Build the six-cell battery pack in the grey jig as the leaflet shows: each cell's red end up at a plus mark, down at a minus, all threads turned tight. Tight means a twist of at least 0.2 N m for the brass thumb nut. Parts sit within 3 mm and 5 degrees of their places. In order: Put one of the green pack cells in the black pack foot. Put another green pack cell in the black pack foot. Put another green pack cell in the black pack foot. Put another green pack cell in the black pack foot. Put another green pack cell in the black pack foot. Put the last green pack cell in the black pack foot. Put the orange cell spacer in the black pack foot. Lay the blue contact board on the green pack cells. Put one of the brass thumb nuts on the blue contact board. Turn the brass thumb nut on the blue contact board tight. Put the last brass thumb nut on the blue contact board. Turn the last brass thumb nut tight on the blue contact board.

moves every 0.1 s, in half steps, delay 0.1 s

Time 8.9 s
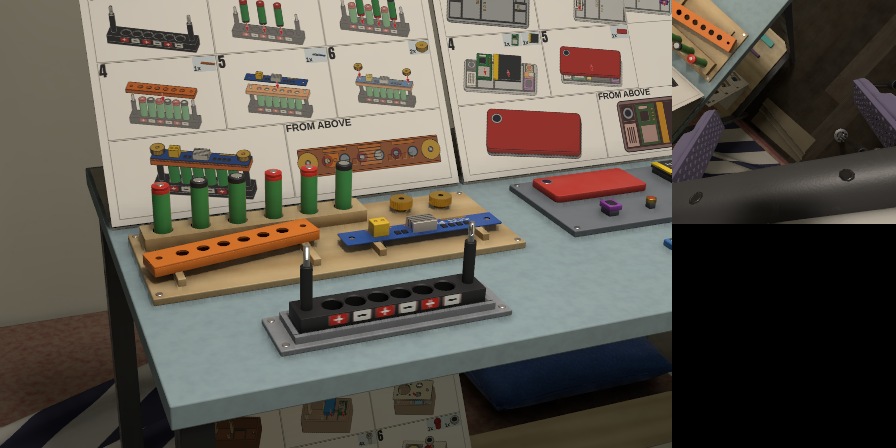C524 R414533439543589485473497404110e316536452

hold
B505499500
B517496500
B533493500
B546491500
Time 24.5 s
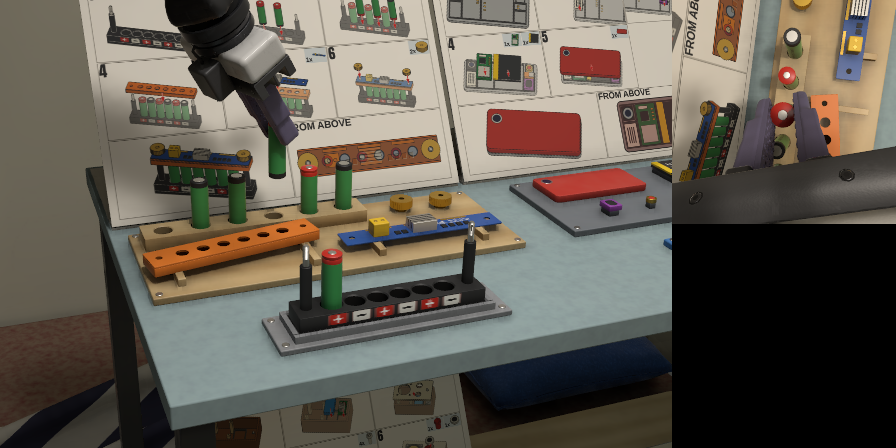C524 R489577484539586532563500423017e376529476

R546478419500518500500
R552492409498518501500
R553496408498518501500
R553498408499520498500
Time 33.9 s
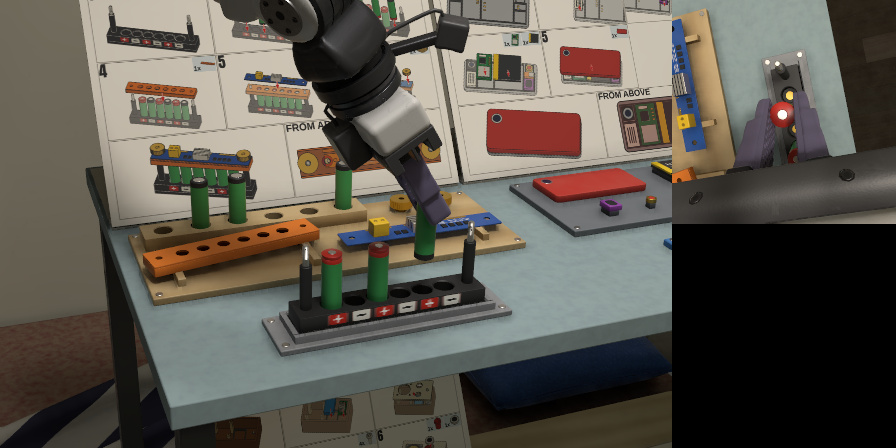C524 R525583444548586518535500406017e417528476

R500514500
hold
hold
hold
R498502501
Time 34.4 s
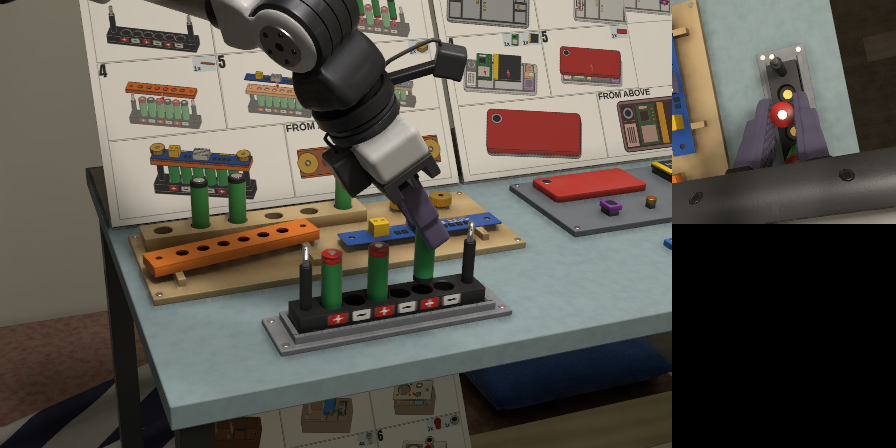C524 R525588443548586518535500406017e417530476

R498506501
R498510501
R500512500
R500516500
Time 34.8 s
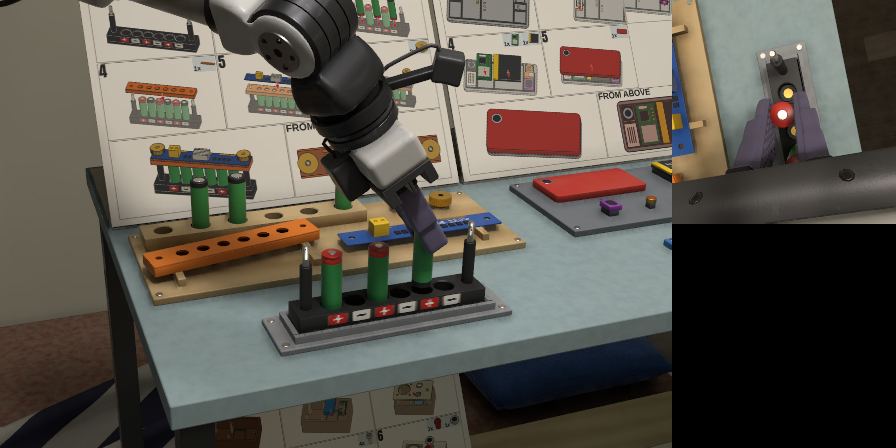C524 R524589444548586518535500406017e417531476

R499520498
R500518500
R500514500
hold
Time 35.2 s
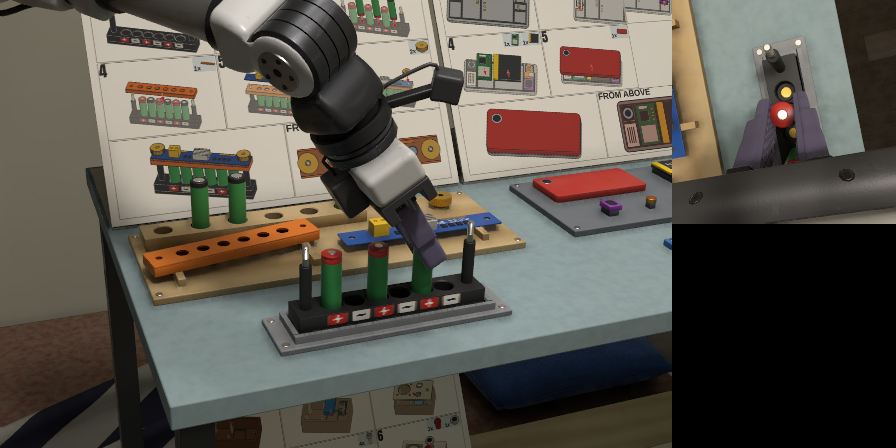C524 R524593444548586518535500406017e417533477

hold
R500500500
hold
R500500500500500500517
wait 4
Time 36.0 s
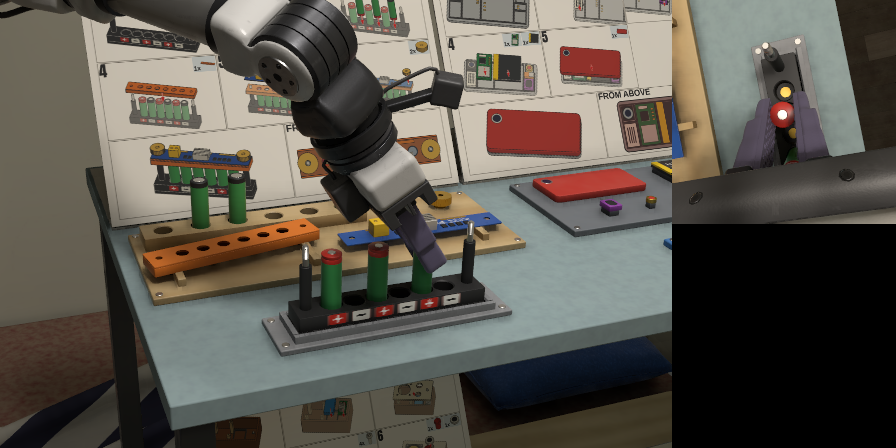C524 R524593443548586518535500406021e417533477

hold
hold
hold
R500486500
R498470501500500500503
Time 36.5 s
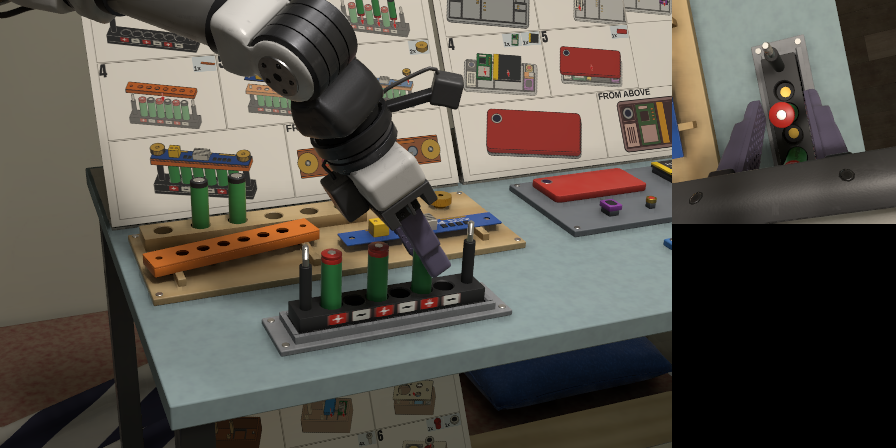C524 R524593443548586518535500406034e417533477

R499446503e491464496
R496434505
R481444512500496500500
R462466526500492500500
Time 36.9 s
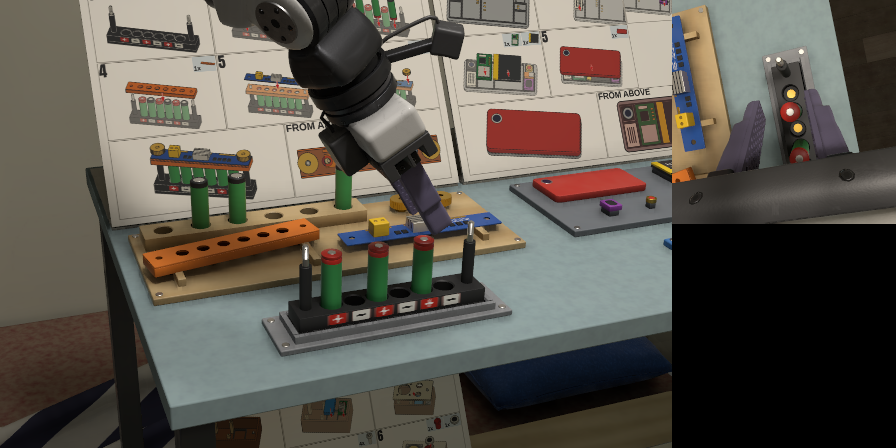C524 R523582444548586518535500406037e416527476

R438486544498488501500
R420498552498486501500
R411504558498484501500
R412504559498484501500
